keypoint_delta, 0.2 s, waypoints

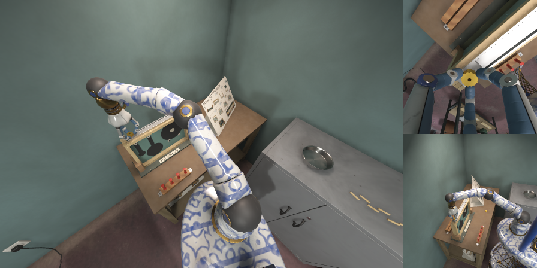R -356 519 420, 0 100 0, 86 0 -52, 27, tips 0 -22 147, 18 11 147, -18 11 147. Base. Camera 835, 0 78 63, 100 0 0

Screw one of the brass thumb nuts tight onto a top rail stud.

R500502500521499501478499497t500503499i495497497m504498498 B500500500
